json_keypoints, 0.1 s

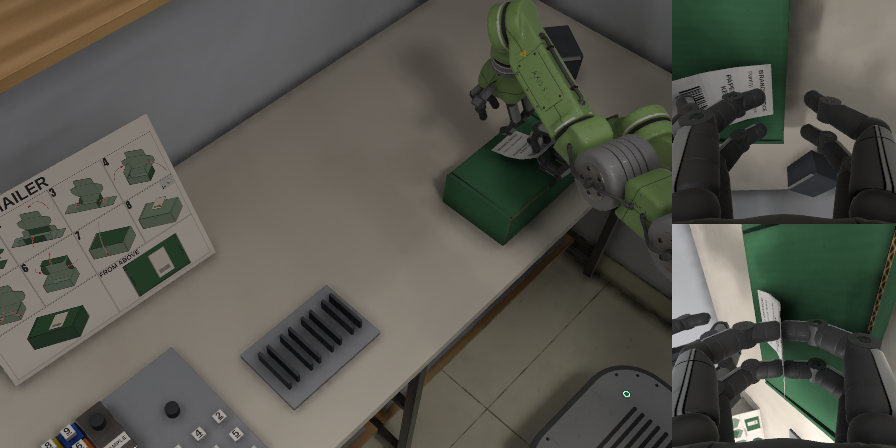R 511 -26 119, 71 2 -71, -71 0 -71, 0, tips 18 -8 130, 18 4 130, -18 6 125, -18 -7 127. L 602 -9 152, 4 -17 -98, 100 4 4, 34, tips 18 25 147, 18 -25 147, -18 -25 146, -18 25 146. Base. Camera 23 961 1237, 44 -41 -80, -68 -73 0
{"right": {"points": [426.4, -28.0, 203.6, 518.1, -25.9, 125.7, 504.0, -25.9, 111.6], "thumb": [18.4, -7.8, 130.1], "index": [18.4, 3.6, 130.1], "middle": [-18.4, 5.9, 125.4], "ring": [-18.4, -7.5, 127.0]}, "left": {"points": [596.6, 11.1, 270.2, 628.9, -7.9, 153.0, 575.0, -9.9, 150.9], "thumb": [18.2, 25.1, 146.6], "index": [18.4, -24.8, 146.7], "middle": [-18.4, -24.5, 146.4], "ring": [-18.4, 25.0, 146.3]}, "base": [0.0, 0.0, 0.000]}

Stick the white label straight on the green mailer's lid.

{"right": {"points": [424.2, -28.7, 193.5, 515.8, -26.6, 115.4, 501.6, -26.6, 101.3], "thumb": [18.4, 1.2, 124.4], "index": [18.4, -10.7, 120.5], "middle": [-18.4, 0.7, 122.5], "ring": [-18.4, -0.3, 122.3]}, "left": {"points": [595.1, 2.1, 259.0, 628.7, -16.9, 142.3, 574.9, -18.9, 139.6], "thumb": [18.2, 24.7, 146.5], "index": [18.4, -25.0, 146.5], "middle": [-18.4, -24.9, 146.4], "ring": [-18.4, 24.5, 146.2]}}
